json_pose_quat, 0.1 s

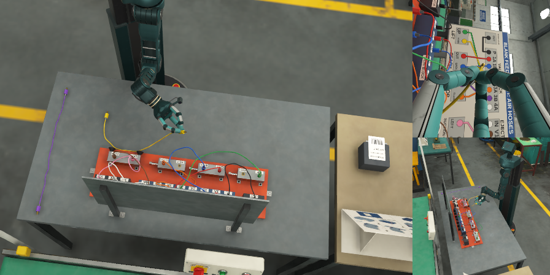R 511 -54 212, 96 23 15, -6 -38 93, 0, tips 0 -12 151, 0 0 145, -11 6 152. Base. Camera 1190 -378 1927, -32 22 -92, 43 90 6
{"arm": {"position": [0.511, -0.054, 0.212], "rotation": [0.356, 0.488, 0.431, 0.670], "gripper": 0.000, "thumb": [0.000, -0.012, 0.151], "index": [0.000, 0.000, 0.145], "middle": [-0.011, 0.006, 0.152]}, "base": [0.000, 0.000, 0.000]}

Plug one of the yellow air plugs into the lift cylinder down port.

{"arm": {"position": [0.523, -0.035, 0.212], "rotation": [0.388, 0.427, 0.482, 0.659], "gripper": 0.015, "thumb": [0.001, 0.008, 0.140], "index": [-0.015, -0.009, 0.132], "middle": [0.017, -0.013, 0.128]}}
